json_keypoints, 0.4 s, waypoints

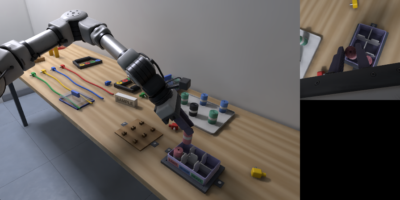R 546 -488 117, 23 -62 -75, -94 -35 0, 26. Base. Camera 66 -637 499, 74 44 -51, 52 -85 1
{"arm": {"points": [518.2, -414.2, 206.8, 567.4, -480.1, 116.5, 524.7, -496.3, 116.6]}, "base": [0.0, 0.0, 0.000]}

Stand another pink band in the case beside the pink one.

{"arm": {"points": [517.7, -414.4, 160.1, 554.9, -484.9, 69.8, 536.0, -492.0, 69.9]}, "base": [-0.2, 0.0, 0.000]}
